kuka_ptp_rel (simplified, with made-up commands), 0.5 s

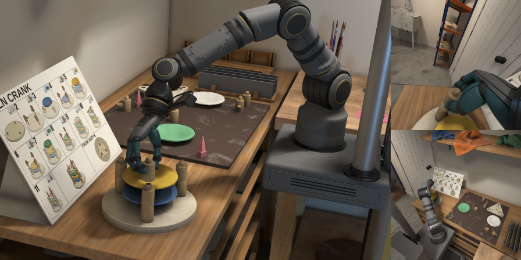R joints -56 35 -18 87 62 41 -49, 387 442 1010, -32 21 -93, 54 84 0, 21, tips 11 23 104, 17 56 105, 4 57 105. Torso joints 589. Base. Camera -5 1542 1589, 24 -89 -39, -96 -28 6

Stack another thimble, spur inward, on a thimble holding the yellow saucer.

PTP_REL {A1 1.03, A2 1.37, A3 1.68, A4 1.09, A5 2.10, A6 -2.24, A7 -3.23}
GRIP(6.7)
